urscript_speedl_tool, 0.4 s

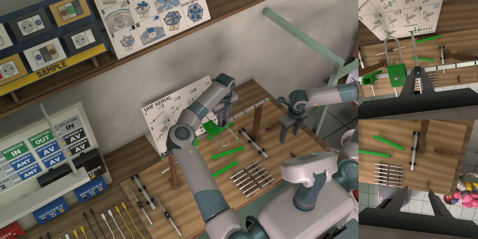R 427 1437 1063, -1 100 1, 84 0 54, 70. L 117 1362 1108, -1 100 1, 85 0 53, 19. Base. Camera 1666, -5 77 64, 100 6 0

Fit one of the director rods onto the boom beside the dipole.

speedl(in_tool([0.001, 0.000, 0.001, 0.00, 0.00, 0.00]), a=5) # right
rq_move(116) # right
speedl(in_tool([0.000, -0.001, -0.007, 0.00, 0.00, 0.00]), a=5) # left
rq_move(255) # left
set_base([0.000, 0.000, 0.000])
